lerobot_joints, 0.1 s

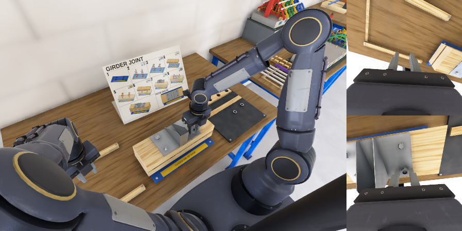R joints -11 32 9 118 -36 44 -134, 382 -110 114, 0 0 -100, 4 -100 0, 26. L joints 13 12 -1 114 -25 52 21, 376 326 171, 0 0 -100, 35 -94 0, 29. Torso joints 582. Base. Camera 33 234 760, 54 -36 -76, -52 -85 3
{"right_j1.pos": -11.1, "right_j2.pos": 31.7, "right_j3.pos": 8.6, "right_j4.pos": 117.6, "right_j5.pos": -35.7, "right_j6.pos": 43.5, "right_j7.pos": -134.5, "right_grip.pos": 24, "left_j1.pos": 13.0, "left_j2.pos": 12.1, "left_j3.pos": -1.1, "left_j4.pos": 113.6, "left_j5.pos": -24.5, "left_j6.pos": 51.9, "left_j7.pos": 21.0, "left_grip.pos": 26, "t1.pos": 581.7, "forward.pos": 0.0, "left.pos": 0.0, "turn_left.pos": 0.0}

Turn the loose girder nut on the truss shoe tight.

{"right_j1.pos": -11.2, "right_j2.pos": 31.8, "right_j3.pos": 8.6, "right_j4.pos": 117.6, "right_j5.pos": -35.7, "right_j6.pos": 43.5, "right_j7.pos": -134.4, "right_grip.pos": 0, "left_j1.pos": 13.0, "left_j2.pos": 12.1, "left_j3.pos": -1.1, "left_j4.pos": 113.6, "left_j5.pos": -24.5, "left_j6.pos": 51.9, "left_j7.pos": 21.0, "left_grip.pos": 26, "t1.pos": 581.7, "forward.pos": 0.0, "left.pos": 0.0, "turn_left.pos": 0.0}
